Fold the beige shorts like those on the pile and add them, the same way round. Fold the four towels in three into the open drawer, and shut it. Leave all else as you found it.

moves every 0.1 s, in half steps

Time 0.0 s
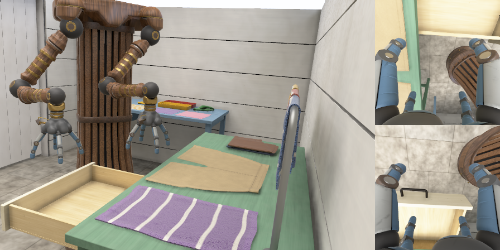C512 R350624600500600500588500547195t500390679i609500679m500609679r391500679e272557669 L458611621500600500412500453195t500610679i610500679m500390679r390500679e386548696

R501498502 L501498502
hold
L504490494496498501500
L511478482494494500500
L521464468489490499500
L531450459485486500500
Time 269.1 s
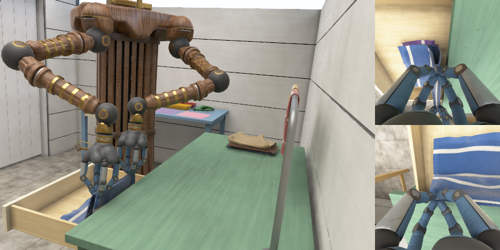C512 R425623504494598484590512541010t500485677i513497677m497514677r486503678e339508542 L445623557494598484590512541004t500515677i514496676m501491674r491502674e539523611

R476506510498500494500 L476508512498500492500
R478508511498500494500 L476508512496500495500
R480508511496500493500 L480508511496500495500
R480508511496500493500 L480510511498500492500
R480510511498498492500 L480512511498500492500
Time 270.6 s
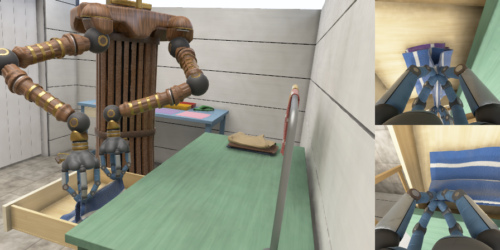C512 R409634509513596477591498540010t500485677i512497676m497515677r486503678e316516559 L429635563513596477591497540004t500515677i514496676m500491674r491502674e514528603

R484516509498500492500 L486516509496500495500
R483516507498500492500 L484516509498500492500
R483516507496500493500 L484516509498500492500
R483516507496500493500 L484518509498500492500
R484516509498500494500 L484516509496500495500
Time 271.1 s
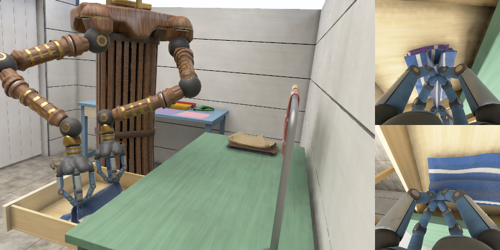C512 R405639511519595474591493541010t500485677i512497676m497515677r486503678e310520566 L425640564520595475591492540004t500515677i514496676m500491674r491502674e505531603

R482516510498500494500 L482516508496500495500
R483514507498500492500 L482516508498500494500
R482514508498500494500 L484516509498498494500
R482516510496500495500 L484514509498500494500e462506500
R484516509496500495500 L484514509496500495500e462504500
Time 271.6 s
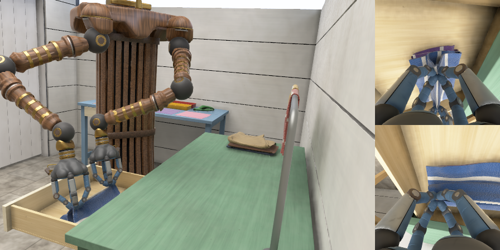C512 R401644512524593473591489541010t500485677i512497676m497515677r486503678e305523573 L421644566524593473590489541004t500515677i514496676m500491674r491502674e496534603

R484514509498500494500 L482514510496500495500
R482514508498500494500 L482516510
R482514508 L484514509499500496500
R483514507497500497500 L484514509498500494500
R483514507498500494500 L482516510498500494500
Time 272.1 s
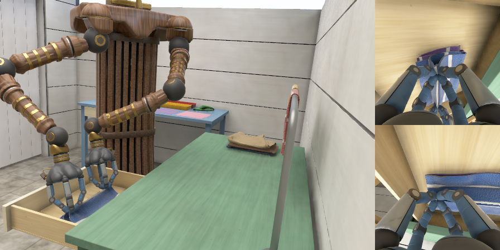C512 R396649514528591471590485541009t500485677i512497676m497515677r486504678e302526579 L416649568529591471590485541004t500515677i514496676m500491674r491502674e487537604

R482514510498500494500 L482516510498500494500
R482514510498500494500 L482514510497500497500
R482514510498500494500 L482514510497500497500
R483512507 L483512507499500496500
R489508506497500499500 L489508506499500496500
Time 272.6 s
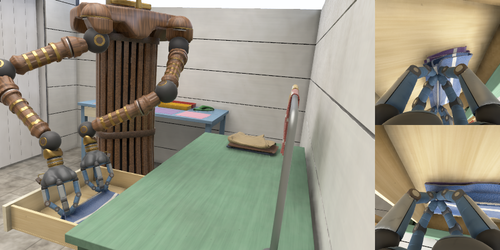C512 R391653516533590470589482541010t500485677i512497676m497515677r486504678e299527583 L411653570533590470589481542005t500515677i514496676m500491674r491502674e478540606

hold
L501498504
hold
hold
hold
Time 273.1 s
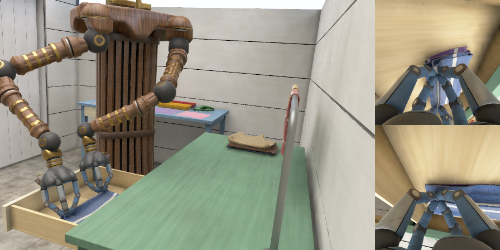C512 R391654516533589469589482541010t500485677i512497676m497515677r486504678e299528584 L410654570533589469589481542005t500515677i514496676m500491674r491502674e477540607

R499496503t500505497i493503496m503490494r510496494 L499498503t500495497i492504496m500503498r503498498
R497496503t500496500i504503500m503501498r499496498 L497496503t500504499i502504499m500493501r493498501
R495494504t500486502i516503503m503513501r487496501 L495494504t500513501i514504502m500481504r481498504
Rt500483502i520503503m503517501r482497501 L495494504t500515501i518503503m500478505r478498505
R497494505t500485502i519502503m502517502r482499502 L497494503t500515502i519502503m500483504r479499505
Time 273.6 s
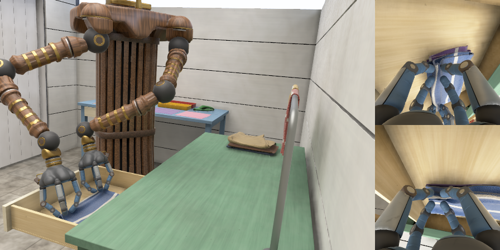C512 R390653517533589469589482541036t500471679i526500678m500527678r474500678e298527585 L409653570533589469589481542035t500528678i526500678m500473678r474500678e476540607

R497494505t500493500i510501501m501509501r490500501 L497494503t500507501i510501502r490500502
R497494503t500498500m500503501 L497496505
R497496503i499500500 L497496505t500499500i499500500
R495494504t500501500i499500500 L497494503i499500500r501500500
R495494504 L497494503
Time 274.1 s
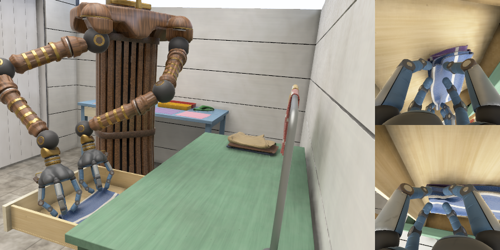C512 R389652517533589469589482541045t500467679i532500679m500532679r467500679e297526585 L408652570533589469589481542045t500532679i532500679m500468679r467500679e475540607

R497494503 L497496505
R497494505 L497496505
R496494506 L495494504
R495492504t500497500i503500500m500503500r497500500 L495492504501500502500t500502500i502500500m500498500r498500500
R497482503503498503500t500491500i509500500m500508500r492500500 L495484504504500505500t500508500i508500500m500492500r492500500e504488492
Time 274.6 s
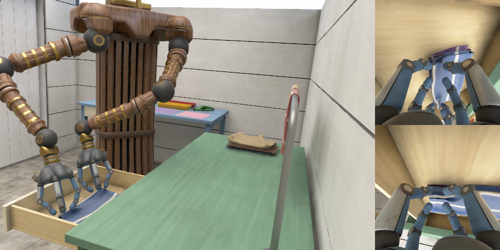C512 R387650517533589469589482541047t500467679i533500679m500533679r466500679e296524586 L407651571533590470589482542046t500533679i533500679m500467679r467500679e475539607

R497472503507498508500t500488500i512500500m500512500r488500500 L497474503507500508500t500512500i512500500m500487500r487500500
R497466503509500510500 L499466503507500508500m500489500r489500500
R499464503509500510500 L499462503507498508500
R501460504509498510500 L499460503509498510500
R503460503509498508500 L503460501509498510500
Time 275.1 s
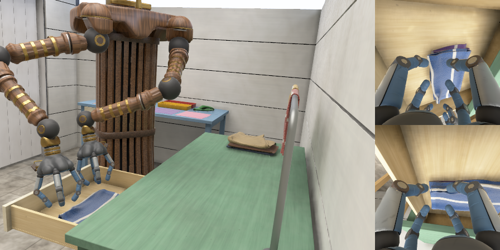C512 R386641518525594477590486541069t500456679i544500679m500544679r455500679e298512577 L406641571525594477590486541069t500544679i544500679m500455679r455500679e482535604

R504458501509500508500 L506458498507500510500e530480488
R508456499507500510500 L508456499507500510500
R510454499507498510500 L511454496509498508500
R514452498509498510500 L514454498509498508500
R515452495509498510500 L516452497509498510500
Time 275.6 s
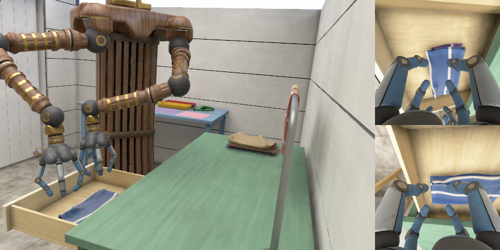C512 R389629517517597484591491541069t500456679i544500679m500545679r455500679e302499567 L408630571517597484591491541069t500544679i544500679m500455679r455500679e493530601

R522450495509498510500 L519452494507498510500e540480493
R523450495509498510500 L523450493507500508500e540476493
R525450494507500510500 L525450494509500508500e541480497
R529448491507500510500 L529450491509498510500e546482500
R532448490509498510500 L534450489509498510500
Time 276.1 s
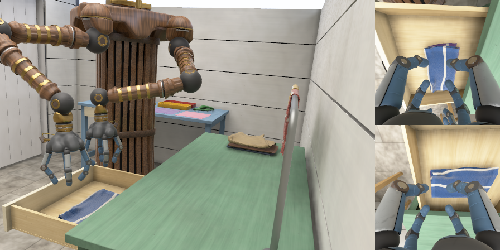C512 R395616515508599492591496541069t500456679i544500679m500545679r455500679e311486557 L415616568508599492591496542069t500544679i544500679m500455679r455500679e506525600

R538448488509498508500 L539448490509500510500
R542448488507498508500 L540448487509500508500
R544448486507500510500 L544450486509498508500
R544452486509500510500 L544452486507498508500
R529470493 L527470493e529486505
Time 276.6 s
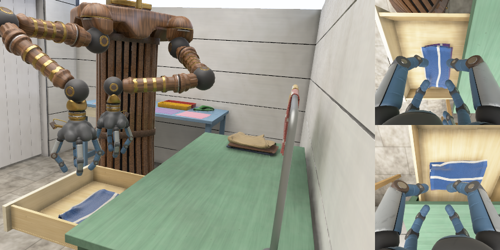C512 R406603511500600500591500542069t500456679i544500679m500545679r455500679e324478548 L426603564500600499591500542069t500544679i544500679m500455679r455500679e521521602

R510488499 L508490499503500501500e504490499
R497498503
hold
L501498504
hold
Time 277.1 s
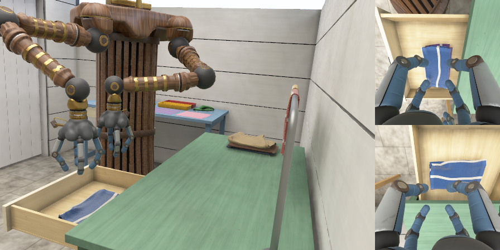C512 R406603511500600500591500542069t500456679i544500679m500545679r455500679e325477547 L425603564500600500591500542069t500544679i544500679m500455679r455500679e522519602

hold
R503498503
hold
hold
hold
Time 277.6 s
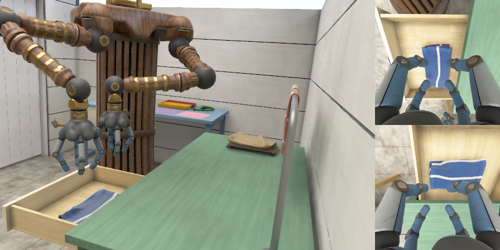C512 R406603511500600500591500542069t500456679i544500679m500545679r455500679e325477547 L426603564500600500591500542069t500544679i544500679m500455679r455500679e522519602

hold
B500500504
B500501515
B500502530
B500502545
R505498503 B500503557
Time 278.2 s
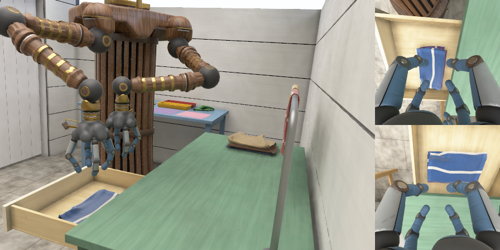C512 R422603510501600500587499549069t500456679i544500679m500545679r455500679e338477540 L437603565500600500587500549069t500544679i544500679m500455679r455500679e529519611

B501503565
B501504568
B500504568
B500503563
B500502554
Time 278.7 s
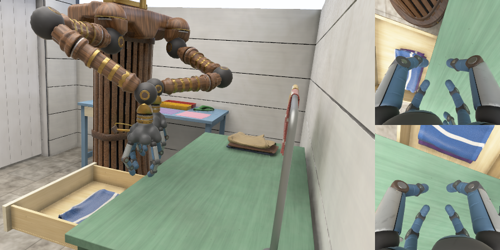C512 R469603515500600500572500569069t500456679i544500679m500545679r455500679e380477523 L469603572500600500572500569069t500544679i544500679m500455679r455500679e547519640

B500502542
B500502528
hold
hold
hold
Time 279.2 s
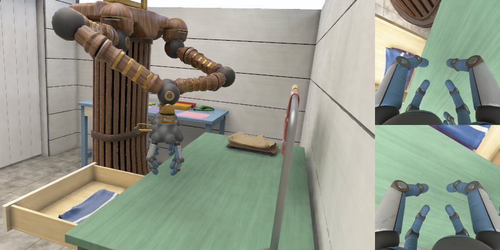C512 R484603520500600500566500575069t500456679i544500679m500545679r455500679e395477520 L480603577500600500566500575069t500544679i544500679m500455679r455500679e552519651

hold
hold
hold
R509496510501500497500t500494500i506500500m500506500r495500500 L513496513496498499500t500505500i505500500m500495500r495500500
R515494514503500495500t500492500i508500500m500508500r493500500 L523494520494496500500t500508500i508500500m500492500r492500500
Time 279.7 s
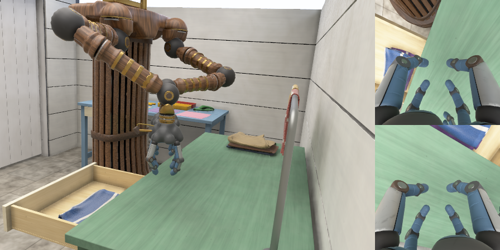C512 R485603520501600501566499575071t500455679i545500679m500545679r454500679e395478520 L481603577500600499565500576071t500545679i545500679m500455679r455500679e553519652

R520492517502500493500 L529494524492496501500m500493500r493500500
R523492518503500491500 L532494528491496499500
R526492521503500491500 L536494528491496499500
R528494521503500491500 L537494530491494499500e537498543
R530494522505500490500 L540494531489494499500e538496547
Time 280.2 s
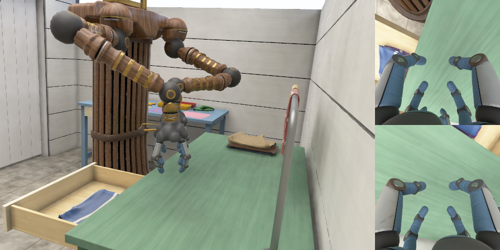C512 R492601525508600504566492575085t500448679i552500679m500552679r448500679e394480520 L490602584501600491562507578085t500552679i552500679m500448679r448500679e563520663

R530492522505500490500 L541492531489494499500
R533490523505500488500 L546492531489494499500
R533492523505500488500e504512499 L546494533487492500500
R535494522505500488500 L548494533487492498500
R537492524505500488500 L550492532487494498500
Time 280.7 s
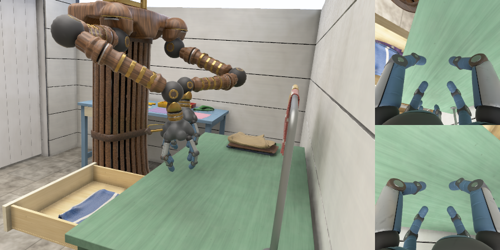C512 R501600530518598508564482574085t500448679i552500679m500552679r448500679e395484520 L503600591503598479557516581085t500552679i552500679m500448679r448500679e574520680

R537492524506500487500 L551494534487494498500e534498567
R539492523506500486500 L553494533487492498500
R539492523506500486500 L555494533487492498500
R539492523506500486500 L555494533485492499500
R541492523506500486500e513526500 L557494532485492499500
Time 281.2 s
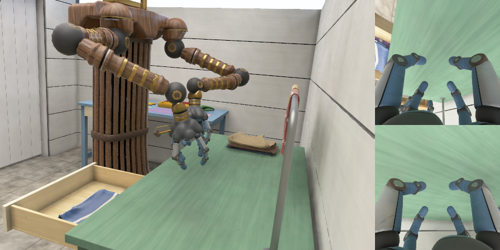C512 R512598536530594514561470573085t500448679i552500679m500552679r448500679e395491520 L517598599506594466552526582085t500552679i552500679m500448679r448500679e582521700

R543494522506500486500 L557494532485490499500
R542494520506500486500 L559494532485490499500
R542494520506502486500 L558496530485492499500e513502586
R542494520506502486500 L558494530483492499500e507502586
R544494519505500484500 L560494529483492499500e500506586
